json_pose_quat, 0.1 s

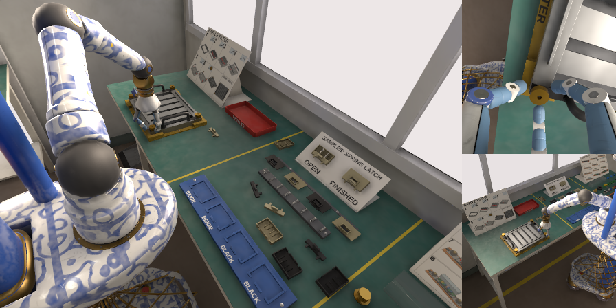R 310 449 48, 1 0 -100, 97 -26 1, 40, tips 0 -28 146, 24 14 146, -24 14 147. Base. Camera 80 -443 677, 44 61 -66, 84 -54 6
{"arm": {"position": [0.310, 0.449, 0.048], "rotation": [0.001, 0.792, 0.610, 0.005], "gripper": 0.040, "thumb": [0.000, -0.028, 0.146], "index": [0.024, 0.014, 0.146], "middle": [-0.024, 0.014, 0.147]}, "base": [0.000, 0.000, 0.000]}

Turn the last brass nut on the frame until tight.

{"arm": {"rotation": [0.000, 0.614, 0.789, 0.005], "thumb": [0.000, -0.027, 0.146], "index": [0.024, 0.014, 0.147]}}
